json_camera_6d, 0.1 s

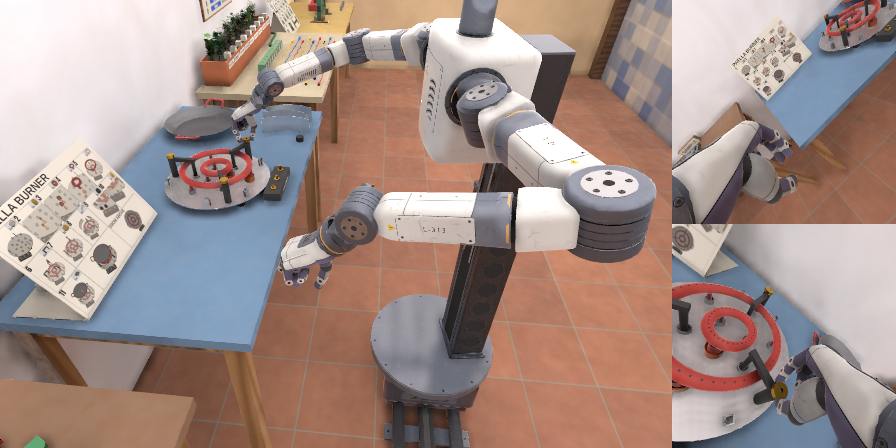R -316 -302 1503, 1 78 63, -99 -6 9, 8, tips 8 30 124, 22 62 125, 6 45 69, -10 42 61, -22 41 55. L -53 108 818, 1 77 63, 95 19 -25, 25, tips 15 -27 124, 24 -67 126, 7 -67 126, -10 -40 66, -21 -40 60. Base. Camera 819, -1 -78 -63
{"right": {"position": [-0.316, -0.302, 1.503], "rotation": [-0.106, 0.625, -0.774, -0.994, -0.061, 0.088], "gripper": 0.008, "thumb": [0.008, 0.030, 0.124], "index": [0.022, 0.062, 0.125], "middle": [0.006, 0.045, 0.069], "ring": [-0.010, 0.042, 0.061], "little": [-0.022, 0.041, 0.055]}, "left": {"position": [-0.053, 0.108, 0.818], "rotation": [0.313, -0.605, 0.732, 0.950, 0.192, -0.247], "gripper": 0.025, "thumb": [0.015, -0.027, 0.124], "index": [0.024, -0.067, 0.126], "middle": [0.007, -0.067, 0.126], "ring": [-0.010, -0.040, 0.066], "little": [-0.021, -0.040, 0.060]}, "base": [0.000, 0.000, 0.000]}

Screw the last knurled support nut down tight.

{"right": {"position": [-0.315, -0.302, 1.503], "rotation": [-0.107, 0.625, -0.773, -0.994, -0.061, 0.089], "gripper": 0.000, "thumb": [0.017, 0.040, 0.121], "index": [0.017, 0.053, 0.122], "middle": [0.006, 0.045, 0.068], "ring": [-0.010, 0.042, 0.061], "little": [-0.021, 0.041, 0.055]}, "left": {"position": [-0.053, 0.108, 0.818], "rotation": [0.313, -0.605, 0.732, 0.950, 0.192, -0.247], "gripper": 0.025, "thumb": [0.015, -0.026, 0.125], "index": [0.024, -0.067, 0.126], "middle": [0.007, -0.067, 0.126], "ring": [-0.010, -0.040, 0.066], "little": [-0.022, -0.040, 0.059]}, "base": [0.000, 0.000, 0.000]}
